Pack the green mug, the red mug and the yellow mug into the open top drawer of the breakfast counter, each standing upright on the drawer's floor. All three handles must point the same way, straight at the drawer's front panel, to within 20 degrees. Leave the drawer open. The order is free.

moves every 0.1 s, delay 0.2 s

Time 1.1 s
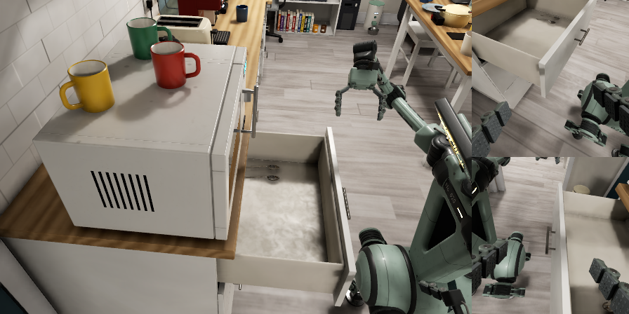C542 R605662476486559421402502519116e664688552 L595682335472561574585480549116e667707274

hold
R500499500
R500497500 L500501500
R500495500e501494500 Le503499501
R500492500e502490500 Le504497502
R500489500e502488500 Le505496502
R500488500e501487500 Le505497502
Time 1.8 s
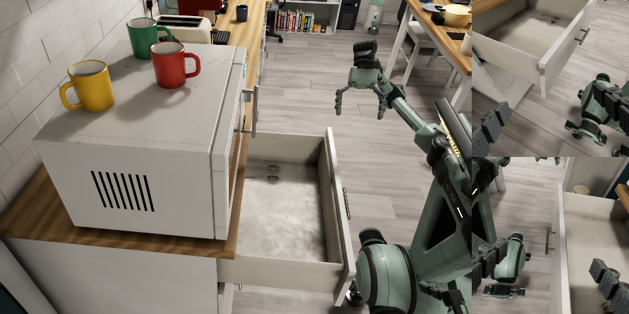C542 R605660476486559420402502519116e664686552 L594682335472561574585480549116e668706274

R500485500e500485500 Le506496502
R500483500e500483500 Le507494503
R500481500e500481500 L500501500e508493504
R500480500e501479500 Le509493505
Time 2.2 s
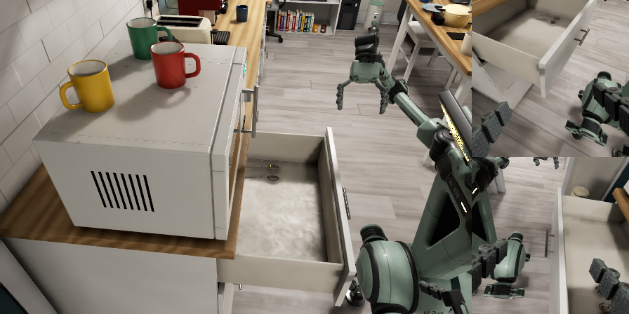C542 R605654476486559421402502519116e664679552 L595682335472561574585480549116e670704275

R500480500e501479500 Le509492505
R500480500e501479500 Le509491505
R500479500e501479500 Le509491505
R500478500e500478500 Le509491505
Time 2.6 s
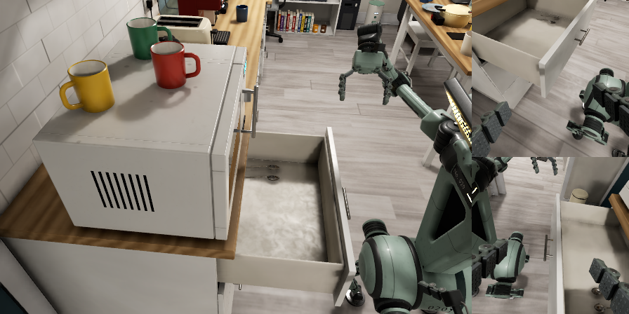C542 R605644476486559421402502519116e664670552 L595682335472561574585480549116e674701277

R500479500e500479500 L500500500e508490505
R500481500e500480500 Le508490505
R500483500e501482500 Le508491504
R500484500e501484500 Le507491504
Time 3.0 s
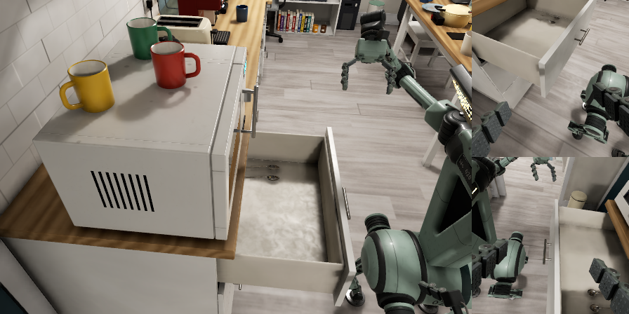C542 R605635476486559421402502519116e664661552 L595682335472561574585480549116e678697279

R500485500e500485500 Le506492504
R500487500e500487500 L500499500e505493504
R500490500e500490500 Le504494502
R500493500e500493500 Le503495501
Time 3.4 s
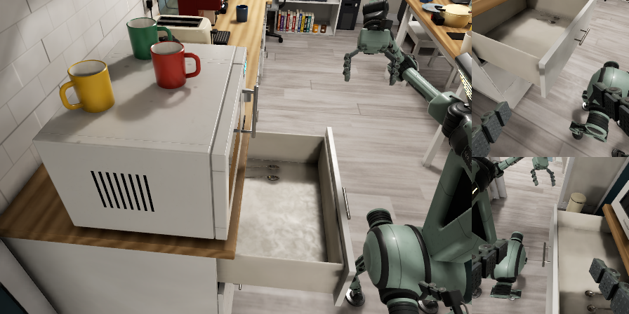C542 R605629476486559421402502519116e664654552 L595682335472561574585480549116e681693281

R500495500e499496500
Re499498500
hold
hold
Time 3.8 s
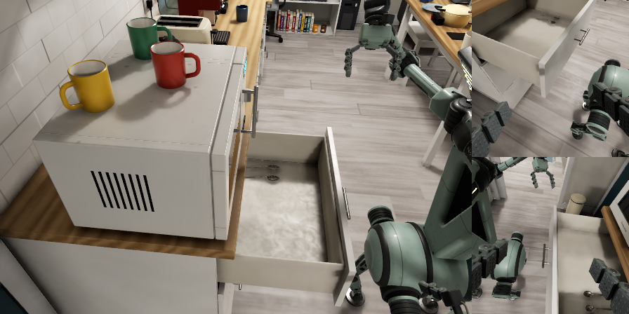C542 R605626476486559421402502519116e664652552 L595682335472561574585480549116e682692282

L500499500
hold
R499499500
R495498500500502500500
R489496500500504500500
R479491500499508500500
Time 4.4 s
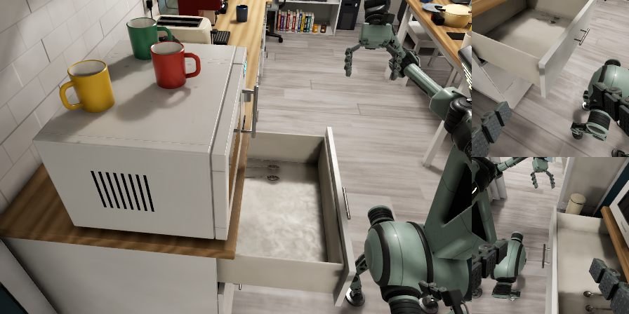C542 R604626476485559421402502520116e663652552 L595682335472561574585480549116e682692282

R468487501499511501500
R459483501499515501500
R452480501499518501491
R449479501498519501500
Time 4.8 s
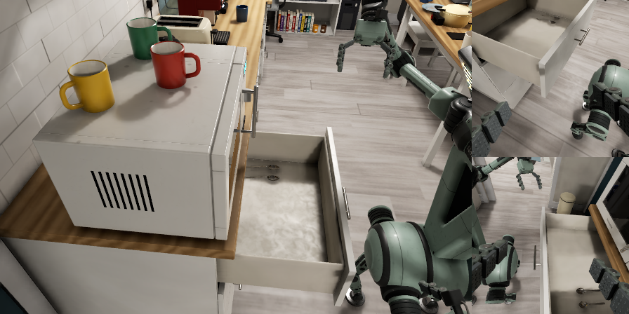C542 R591620476472558423407502536116e654651550 L595682335472561574585480549116e682692282

R448479501497519502482
R447480501496519504500
R447480501496519505473e481488490
R447480501495518506500e482490490
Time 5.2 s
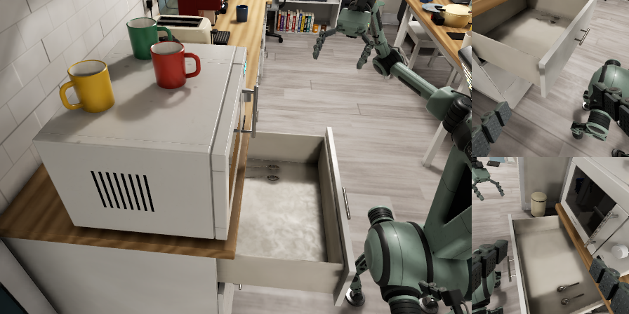C542 R568611477451554432420502560111e642646545 L595682335472561574585480549116e682692282

R447480501495518506479e482490489
R447480501495518507500
R448480501495518507486
R448480501495518508500
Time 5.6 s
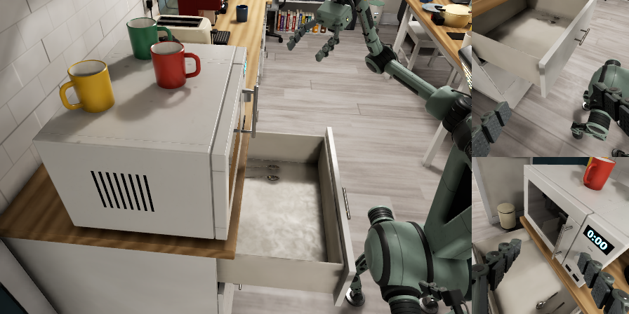C542 R548604477433547442435501576079e633641539 L595682335472561574585480549116e682692282

R447482501496518508487
R447484501497518509500
R446487500497517510487
R446491500497516511500
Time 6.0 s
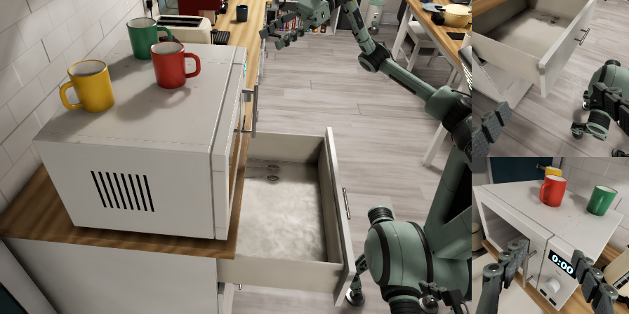C542 R525596477416536460457501590061e623636531 L595682335472561574585480549116e682692282

R445495499497516512500
R445498498497515513500
R447499498498514514500
R454500499499513512500
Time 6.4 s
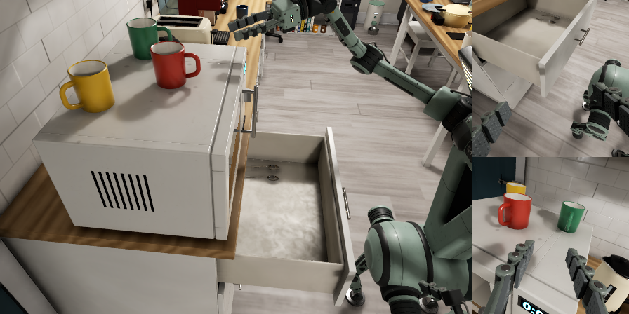C542 R501592476404520480479501598051e613636520 L595682335472561574585480549116e682692282

R462501499500511510500
R474500499500507508500
R484501500500504505500
R493500501
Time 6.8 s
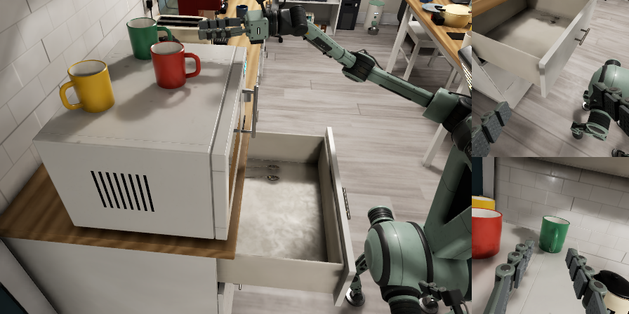C542 R482592475400505496496500600051e605637510 L595682335472561574585480549116e682692282

R498500500
R500500501500501500500
hold
hold
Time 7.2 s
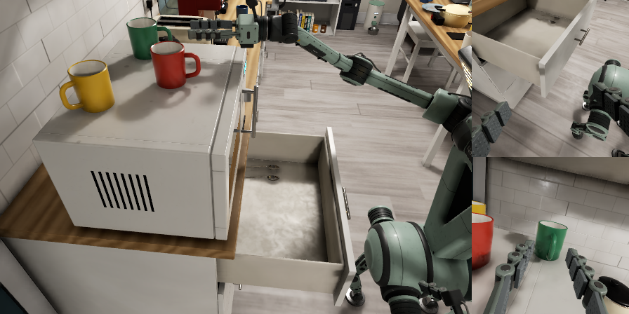C542 R480592475400502499499500600051e604637508 L595682335472561574585480549116e682692282

R497501500
R493501501500499500500
R488501501500498500500
R483501501500498500500
